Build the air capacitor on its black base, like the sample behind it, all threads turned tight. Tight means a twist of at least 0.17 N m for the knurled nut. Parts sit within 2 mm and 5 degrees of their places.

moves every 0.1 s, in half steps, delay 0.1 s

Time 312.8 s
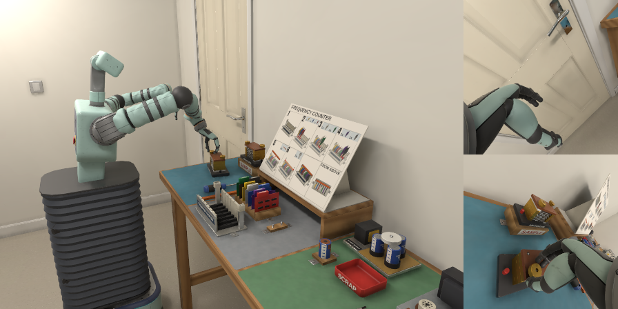C519 R472638664500600500594500465030t513518605i518561605m504560605e448561602 L419625788500600500409500458066t513500604i518422605m503421606e325596772

R499496497500392500500
R499498497502390501500
R499498497501390503500
R500498496501390503500
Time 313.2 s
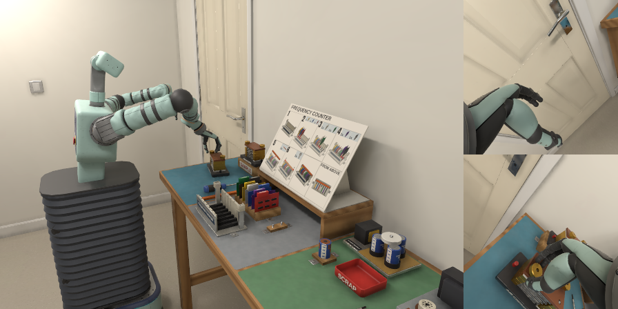C519 R472638664500600499588500547030t513518605i518561605m504560605e450563583 L419625788500600500409500458066t513500604i518422605m503421606e325596772

R500498496501398503500
R501496498504438502500
R503496499504480500500
R501498498502498501500
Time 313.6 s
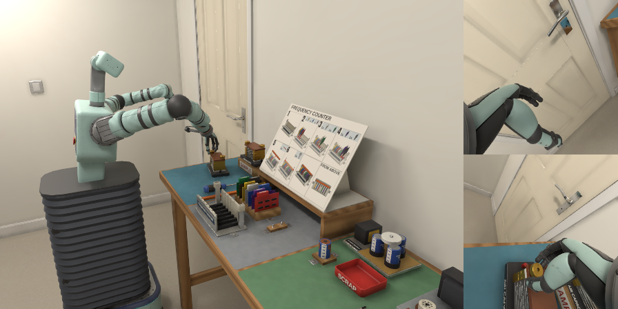C519 R472638664501600500546500589030t513518605i518561605m504560605e449565576 L419625788500600500409500458066t513500604i518422605m503421606e325596772

hold
hold
hold
hold
hold
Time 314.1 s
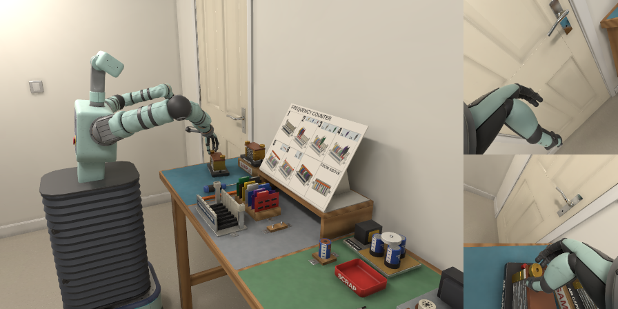C519 R472638664500600500547500589030t513518605i518561605m504560605e449565576 L419625788500600500409500458066t513500604i518422605m503421606e325596772

R499498497
hold
R499498497
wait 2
Rt500506500i499495500m500495500
hold
Rt500506500i500495500m500495500
R498498499500502500500t500501500i500495500m500495500
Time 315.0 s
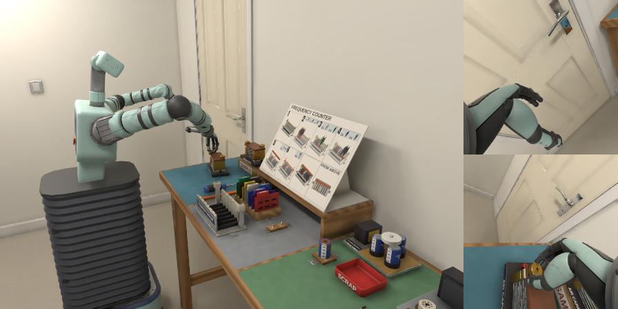C519 R472638664500600500547500588022t513522605i518557605m504556605e449565576 L419625788500600500409500458066t513500604i518422605m503421606e325596772

Ri500499500m500495500
R499498497500504500500t500503499i500499500m500499500
R497498496500514500500t500511498i500496499m500499499
R497498496500532500500t501516496i500492498m500498498
